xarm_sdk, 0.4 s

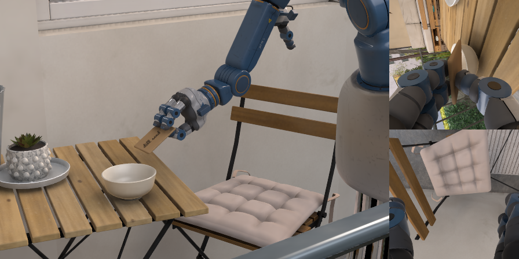R 495 57 955, 0 0 -100, 0 100 0, 115, tips 0 -72 116, 15 70 117, -15 70 117. L 399 459 821, -5 93 -37, 1 -37 -93, 1, tips 0 12 115, 15 -12 120, -15 -12 120. Camera -843 1237 1261, 79 -54 -29, -57 -82 -2
right.set_servo_cartesian([494.8, 56.8, 955.1, -180.0, -0.1, 180.0])
right.set_gripper_position(850)
right.move_thumb(0.0, -71.6, 115.8)
right.move_index(15.2, 70.4, 117.4)
right.move_middle(-15.2, 70.4, 117.4)
left.set_servo_cartesian([399.4, 459.4, 820.6, -111.5, 0.5, 3.0])
left.set_gripper_position(7)
left.move_thumb(0.0, 11.6, 115.2)
left.move_index(15.2, -12.1, 119.6)
left.move_middle(-15.2, -11.6, 119.9)

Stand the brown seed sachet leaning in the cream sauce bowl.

right.set_servo_cartesian([494.8, 57.3, 955.7, -180.0, 0.0, 180.0])
left.set_servo_cartesian([361.8, 518.9, 845.5, -127.7, 0.6, 1.0])
left.set_gripper_position(0)
left.move_thumb(0.0, 7.0, 112.5)
left.move_index(15.2, -5.6, 116.1)
left.move_middle(-15.2, -5.3, 116.7)
